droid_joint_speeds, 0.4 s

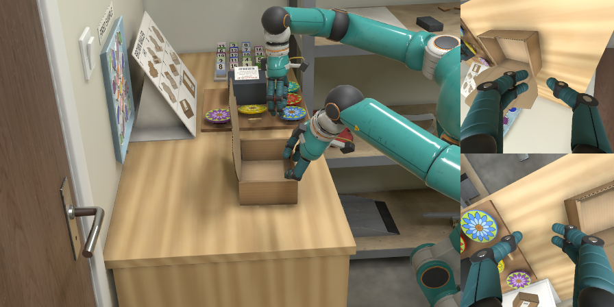R joints 116 68 -59 92 103 -104 -16, 544 -196 113, -4 7 -100, 34 94 5, 47, tips 0 -33 146, 12 32 147, -12 31 147. L joints 105 90 -51 111 108 -65 -49, 557 192 157, 36 -50 -79, 22 87 -45, 29, tips 0 24 145, 12 -22 147, -12 -22 146. Torso joints 314. Base. Camera 679 1305 801, 0 -88 -48, -100 2 -4

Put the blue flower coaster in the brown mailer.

[-0.25, 0.62, 0.03, 0.23, 0.13, 0.04, 0.08, 0.22, 0.000, -0.057, 0.000, 0.000, 0.054, 0.000, 0.000, 0.055, 0.000, 0.00, 0.00, 0.00, 0.00, 0.00, 0.00, 0.00, 0.77, 0.000, 0.000, 0.000, 0.000, 0.000, 0.000, 0.000, 0.000, 0.000, 0.000, 0.000, 0.000, 0.000]
